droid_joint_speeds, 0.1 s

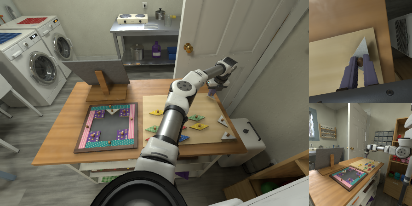R joints 29 89 95 41 94 81 -59, 720 -541 872, 14 -3 -99, -22 -98 0, 11. Torso joints 647. Base. Camera 246 -23 1438, 65 -19 -74, -28 -96 0

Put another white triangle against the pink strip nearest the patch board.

[-0.58, 0.13, -0.01, 0.93, -0.01, 0.08, -0.34, 1.00, 0.000, 0.000, 0.000, 0.00]
